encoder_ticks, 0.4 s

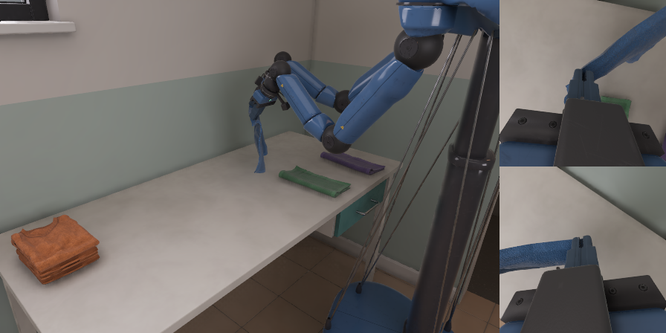R joints 1 38 85 16 -93 -24, 729 -170 1093, 49 27 -83, 47 -88 -1, 4. L joints -21 28 103 -2 -98 2, 636 9 1092, 52 -17 -84, -31 -95 0, 4. Torso joints 737. Base. Camera 34 1272 1484, 40 -82 -40, -90 -45 2
2064,2479,3018,2233,990,1772,4,1808,2370,3219,2029,936,2074,4,737,0,0,2048

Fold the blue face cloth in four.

2069,2483,3005,2237,997,1766,0,1806,2374,3206,2029,943,2077,0,737,-52,36,2154
